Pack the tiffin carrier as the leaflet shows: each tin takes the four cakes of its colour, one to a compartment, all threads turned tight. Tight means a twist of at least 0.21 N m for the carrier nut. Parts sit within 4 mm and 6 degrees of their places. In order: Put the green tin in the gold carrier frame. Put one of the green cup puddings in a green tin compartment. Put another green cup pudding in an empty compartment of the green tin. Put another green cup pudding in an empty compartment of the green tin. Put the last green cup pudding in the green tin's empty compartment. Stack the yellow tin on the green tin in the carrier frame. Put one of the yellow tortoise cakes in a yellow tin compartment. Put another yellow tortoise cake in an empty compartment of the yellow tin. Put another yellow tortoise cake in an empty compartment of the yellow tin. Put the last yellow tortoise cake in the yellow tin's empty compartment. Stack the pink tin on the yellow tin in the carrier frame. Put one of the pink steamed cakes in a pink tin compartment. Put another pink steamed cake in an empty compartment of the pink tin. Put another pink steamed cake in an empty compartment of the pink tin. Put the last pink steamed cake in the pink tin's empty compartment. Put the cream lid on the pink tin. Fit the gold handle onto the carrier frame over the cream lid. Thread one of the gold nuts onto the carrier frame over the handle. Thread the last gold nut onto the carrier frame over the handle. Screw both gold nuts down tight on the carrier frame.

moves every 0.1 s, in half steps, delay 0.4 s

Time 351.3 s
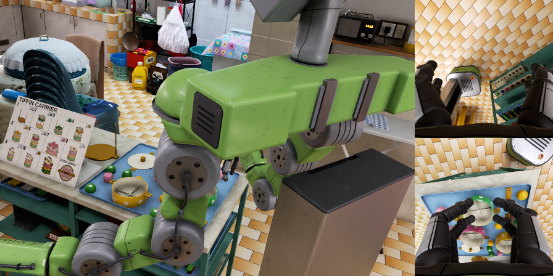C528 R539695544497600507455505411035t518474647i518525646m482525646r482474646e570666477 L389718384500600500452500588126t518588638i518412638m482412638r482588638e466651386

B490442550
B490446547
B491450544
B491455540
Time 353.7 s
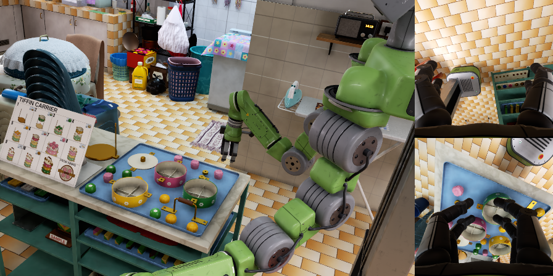C528 R543695579494600505501505400035t518474647i518525646m482525646r482474646e603666534 L484718368500600500417500556126t518588638i518412638m482412638r482588638e552651405

B499436512
B500433512
B500431513
B500430513
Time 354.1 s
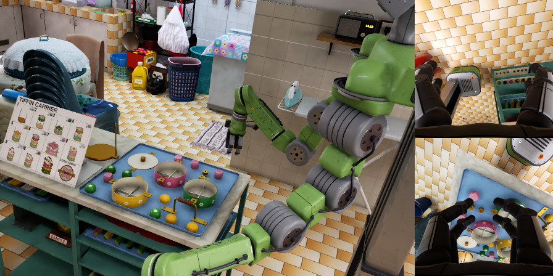C528 R549695596494600505504505400035t518474647i518525646m482525646r482474646e610666553 L497719383500600500415500553126t518588638i518412638m482412638r482588638e564651423

B500429513
B500429513
B499430513
B499432513
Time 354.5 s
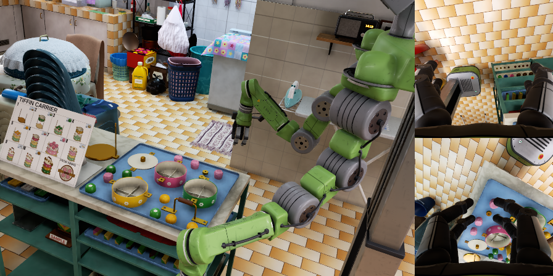C528 R558695618494600505508505400035t518474647i518525646m482525646r482474646e620666578 L513718405500600500413500550126t518588638i518412638m482412638r482588638e578651446

B500433512
B500435512
B499438511
B499442511
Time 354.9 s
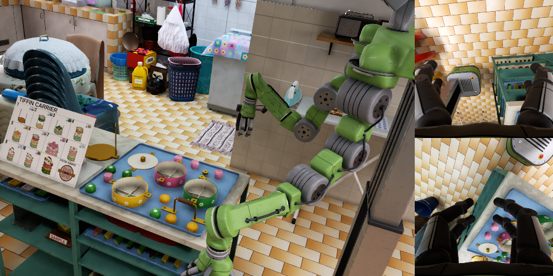C528 R565695643494600504512505401035t518474647i518525646m482525646r482474646e628666604 L528718427500600500412500547126t518588638i518412638m482412638r482588638e592651471

B500445510
B500450509
B499455508
B499461508
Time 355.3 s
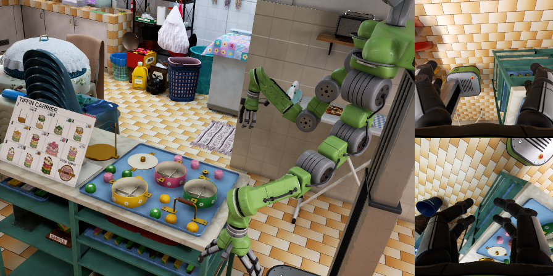C528 R571695666494600504515505401035t518474647i518525646m482525646r482474646e636666629 L542718449500600500410500544126t518588638i518412638m482412638r482588638e604651495

B500466507
B500472505
B500478504
B500485503
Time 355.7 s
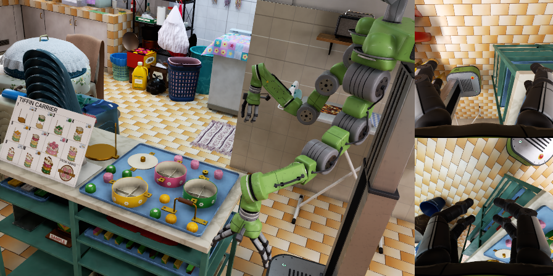C528 R575695684494600504518505402035t518474647i518525646m482525646r482474646e641666649 L552718466500600499409500541126t518588638i518412638m482412638r482588638e613651514

B500492501
B500496501
B502494505
B504488512
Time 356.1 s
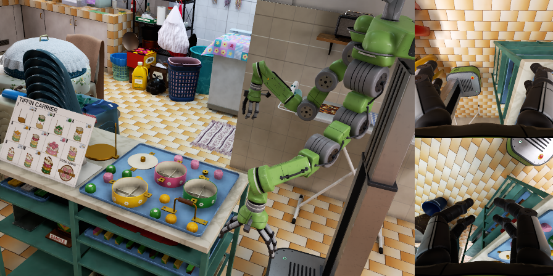C528 R577695694493600504520505402035t518474647i518525646m482525646r482474646e643666660 L558718476500600499408500539126t518588638i518412638m482412638r482588638e617651525

B507481519
B510473526
B513466532
B515460538
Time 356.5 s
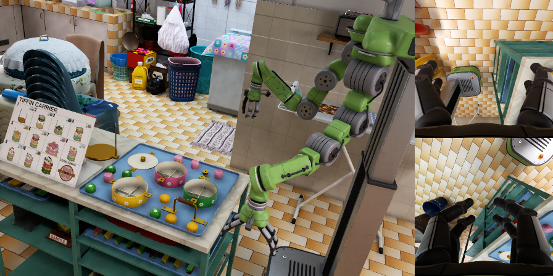C528 R577695695493600504521505402035t518474647i518525646m482525646r482474646e643666663 L559718477500600500408500539126t518588638i518412638m482412638r482588638e618651527

B517455543
B519449549
B521445553
B524441557
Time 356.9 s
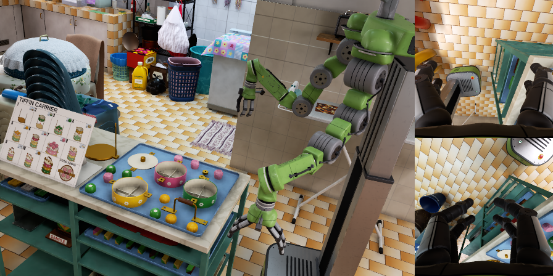C528 R569695699493600503528505404035t518474647i518525646m482525646r482474646e637666672 L567718480500600500405500532126t518588638i518412638m482412638r482588638e623651535

B525438560
B526435563
B527434565
B528432566
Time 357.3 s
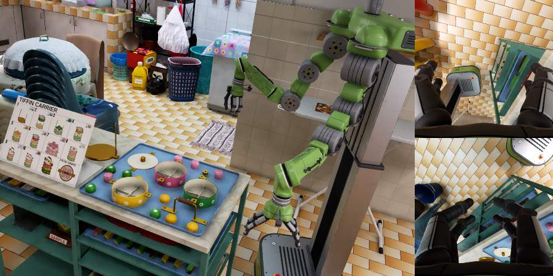C528 R552695704493600503541505409035t518474647i518525646m482525646r482474646e624666687 L582718488500600500402500518126t518588638i518412638m482412638r482588638e629651549

B528433566
B527433565
B526435564
B525437561
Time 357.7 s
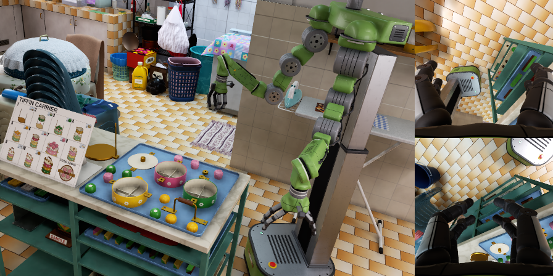C528 R530695708492600501557505418035t518474647i518525646m482525646r482474646e604666704 L599718501500600500400500500126t518588638i518412638m482412638r482588638e634651569

B525439559
B523442555
B521447551
B518453546
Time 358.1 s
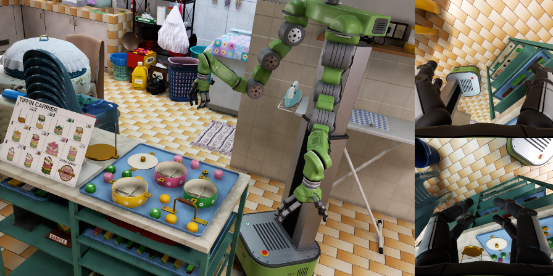C528 R506695708493600500572505431035t518474647i518525646m482525646r482474646e579666718 L613718517500600500402500480126t518588638i518412638m482412638r482588638e635651591

B516458541
B513464535
B511470529
B508477522
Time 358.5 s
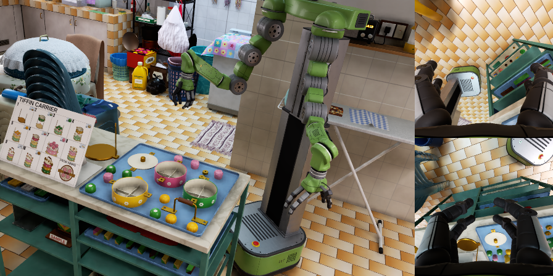C528 R485695704493600498582505443035t518474647i518525646m482525646r482474646e556666725 L623718534500600500407500464126t518588638i518412638m482412638r482588638e632651610

B506485515
B503492508
hold
hold
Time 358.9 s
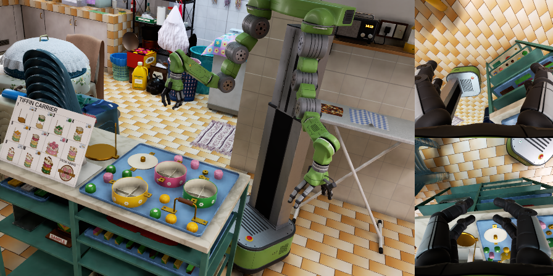C528 R473695699493600497588505453035t518474647i518525646m482525646r482474646e541666728 L628718545500600500411500455126t518588638i518412638m482412638r482588638e629651622

hold
hold
hold
hold
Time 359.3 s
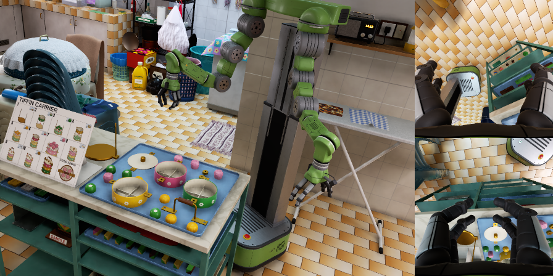C528 R470695697493600497589505455035t518474647i518525646m482525646r482474646e537666729 L629718548500600500412500452126t518588638i518412638m482412638r482588638e628651625

hold
hold
hold
hold
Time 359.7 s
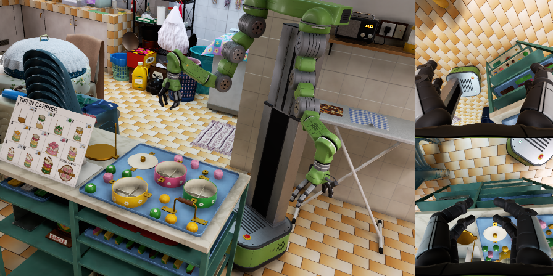C528 R470695697493600497589505455035t518474647i518525646m482525646r482474646e537666729 L630718547500600500412500452126t518588638i518412638m482412638r482588638e628651625

R501500503
R498504504
R498510504501500498500
R498516505503498497500
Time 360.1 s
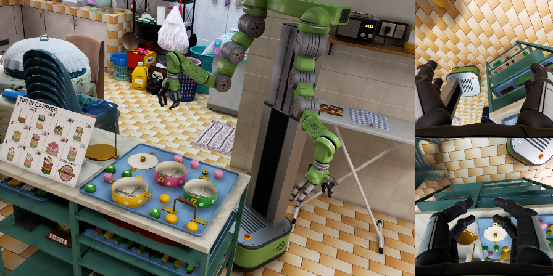C528 R470695697493600497589505455035t518474647i518525646m482525646r482474646e537666729 L630718548500600500412500452126t518588638i518412638m482412638r482588638e628651625

R496520505503498497500
R496522505503498497500
R496526505503498497500
R496526505503498497500
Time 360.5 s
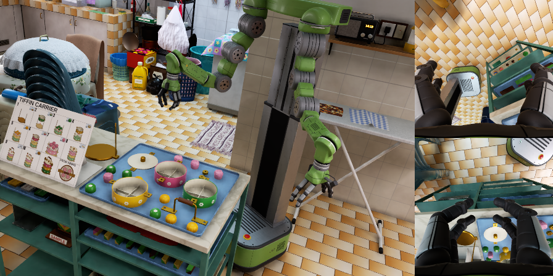C528 R470696697494600498589505455035t518474647i518525646m482525646r482474646e537666729 L630718548500600500412500452126t518588638i518412638m482412638r482588638e628651625

R497526503503498497500
R498526504503498497500
R498524504503498499500e502486501
R501520503501498498500e505478502
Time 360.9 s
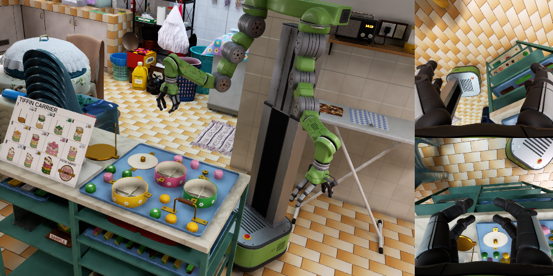C528 R469701698496600501590504457035t518474647i518525646m482525646r482474646e536666728 L630718548500600500412500452126t518588638i518412638m482412638r482588638e628651625

R504516502e507470503
R505514502e511460505
R506512501e515446506
R509508500497500501500e516434507
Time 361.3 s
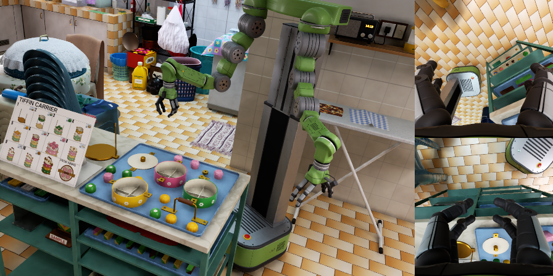C528 R468707698499600503591503458035t518474647i518525646m482525646r482474646e536665728 L630718548500600500412500452126t518588638i518412638m482412638r482588638e628651625

R509504500496502500500e520420509
R510502502e519408511
R511500500e522398510
R511500500497500501500e524388511
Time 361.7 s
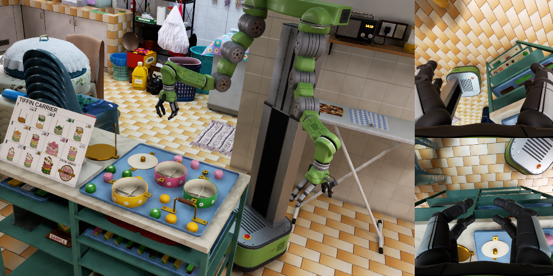C528 R469711697500600504591502459035t518474647i518525646m482525646r482474646e537665728 L630718548500600500412500452126t518588638i518412638m482412638r482588638e628651625

R508498501495502502500e523390512
R507498503e523394512
Re522394510
Re518392508
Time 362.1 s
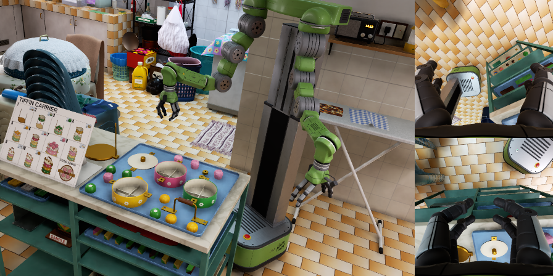C528 R470711697501600502591500458035t518474647i518525646m482525646r482474646e538666729 L630718548500600500412500452126t518588638i518412638m482412638r482588638e628651625

Re518392508
Re518392508
Re518392508
Re518392508
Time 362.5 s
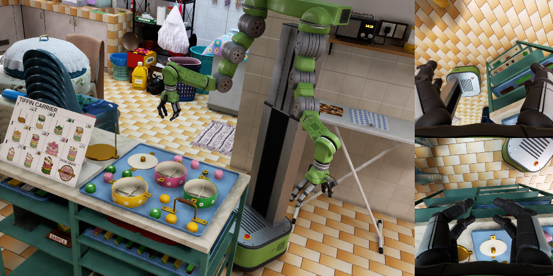C528 R471711697501600501590499457035t518474647i518525646m482525646r482474646e538666729 L630718548500600500412500452126t518588638i518412638m482412638r482588638e628651625

Re518392508
Re518392508
R503496503 L501494503
hold
B501499500
B505495500
B511490500
B518483500
L492496503 B525477500
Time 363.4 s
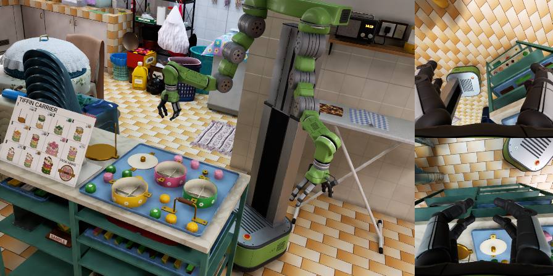C528 R471711697500600500590500457035t518474647i518525646m482525646r482474646e539667729 L630718548500600500412500452126t518588638i518412638m482412638r482588638e628651625

B531470500
B536466499
B541461499
B545458500
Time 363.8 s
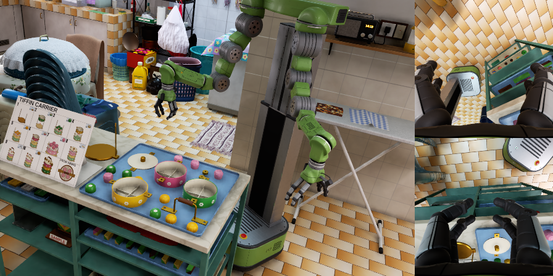C528 R465710697499600500590501457035t518474647i518525646m482525646r482474646e533667730 L623718548500600500412500452126t518588638i518412638m482412638r482588638e622651626

B548455500
R502498501 B550453500
B551452499
B552451499
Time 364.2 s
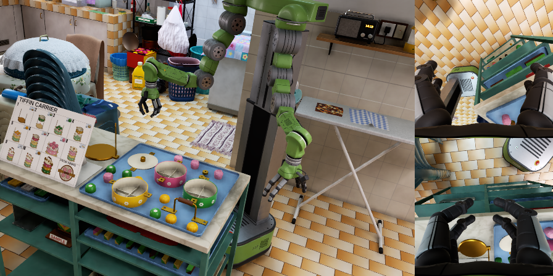C528 R442711701500600500590500457035t518474647i518525646m482525646r482474646e513667733 L600718551500600500412500452126t518588638i518412638m482412638r482588638e601651628

B551452499
B550453500
B547455500
B544459500
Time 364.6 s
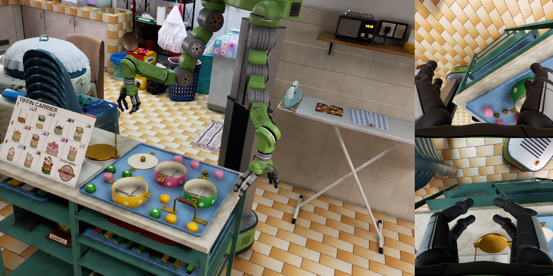C528 R413711704500600500590500457035t518474647i518525646m482525646r482474646e484667737 L571718555500600500412500452126t518588638i518412638m482412638r482588638e573651632

B540463500
B536467500
B530472500
B523478499
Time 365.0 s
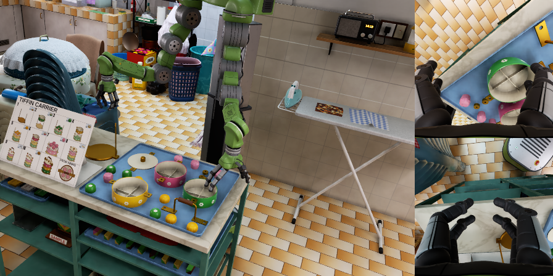C528 R384711709500600500590500457035t518474647i518525646m482525646r482474646e455667741 L542718559500600500412500452126t518588638i518412638m482412638r482588638e544651636

B517483499
B511490500
hold
hold
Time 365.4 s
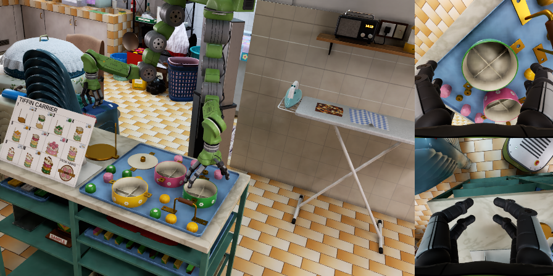C528 R364711711500600500590500457035t518474647i518525646m482525646r482474646e434667743 L522717561501600500412500452126t518588638i518412638m482412638r482588638e523651639

B500500500
hold
hold
hold
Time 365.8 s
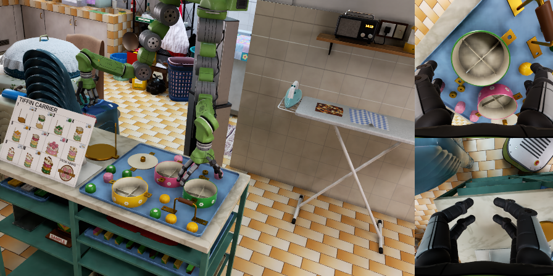C528 R359711712500600500590500457035t518474647i518525646m482525646r482474646e427667744 L517717562501600500412500452126t518588638i518412638m482412638r482588638e516651640

hold
hold
L505506504
L505520504
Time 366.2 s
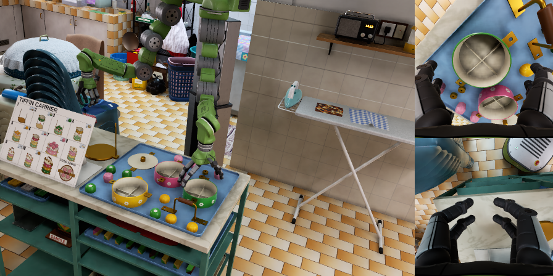C528 R360710711500600500590500457035t518474647i518525646m482525646r482474646e427667744 L517718562500600500412500452126t518588638i518412638m482412638r482588638e516651639

L504542506
L503554508
L501548507
L502532505t500497502i500503502m500503502r500497502
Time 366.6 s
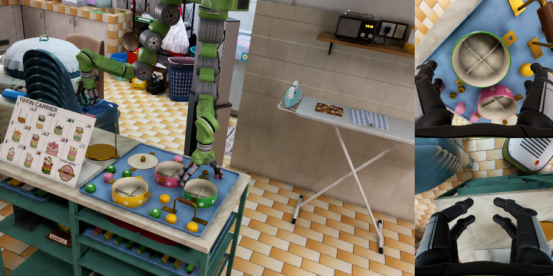C528 R359711712500600500590500457035t518474647i518525646m482525646r482474646e427667744 L517719562500600500412500452126t518588638i518412638m482412638r482588638e516651639

L501516503t500491506i500509506m500509506r500491506
L500508504t500488508i500512508m500512508r500488508
L501500503t500489506i500512506m500512506r500488506
L501498503500502500500t500491503i500513504m500513504r500487504
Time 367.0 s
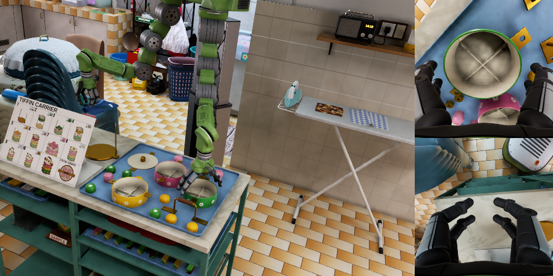C528 R359711712500600500590500457035t518474647i518525646m482525646r482474646e427667744 L518729563500600500412500452126t518588638i518412638m482412638r482588638e516653639

L501498503t500499500i500502501m500501501r500493502
Lt500499500i500509504m500508504r500491504
Lt500492502i500519506m500519506r500483506
Lt500487504i500527507m500528507r500476507
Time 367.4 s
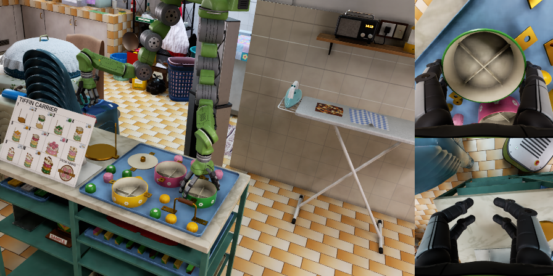C528 R360710712500600500590500457035t518474647i518525646m482525646r482474646e427667744 L518731563500600500412500453126t518576645i518423645m482423645r482577645e516654639

Lm500525506r500475507
Lt500487504i500523506m500522506r500474507
Li500522506
Lt500486504
L499500502
